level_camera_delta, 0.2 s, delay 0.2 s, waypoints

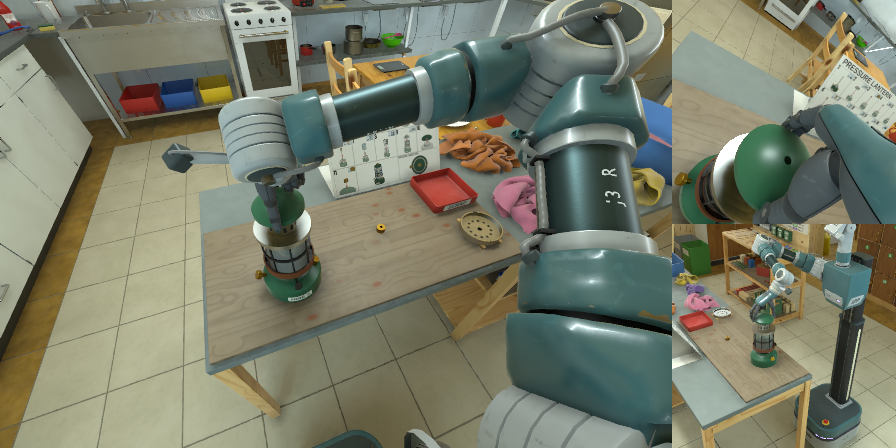R -108 349 364, 0 100 2, -9 -2 100, 93, tips 15 -7 124, 24 102 125, 6 102 126, -10 40 59, -21 40 54. Base. Head -20 48. Camera 626, 0 74 67, 100 0 0

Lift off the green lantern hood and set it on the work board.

R524449509500499500485t501521502i498487502m500494500r500501499l500501498 B500500500
